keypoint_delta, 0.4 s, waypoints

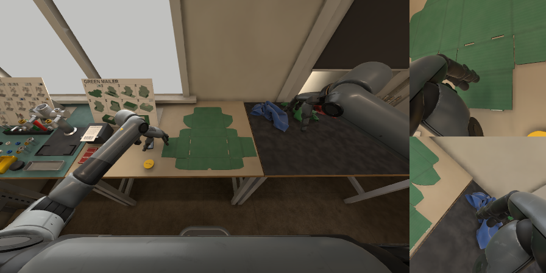R 356 376 386, 5 100 -7, -4 7 100, 96, tips 17 -13 122, 29 106 123, 6 107 125, -18 107 121. L -258 599 407, -24 97 -10, -79 -26 -55, 96, tips 17 13 122, 29 -106 123, 6 -107 125, -18 -107 121. Base. Head 0 52. Camera 1494, 0 79 62, 100 0 0

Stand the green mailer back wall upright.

R420598590511493491504503490t500500500i500500500m500500500r500500500 L545490577546505456475497524t500500500i500500500m500500500r500500500 E500500
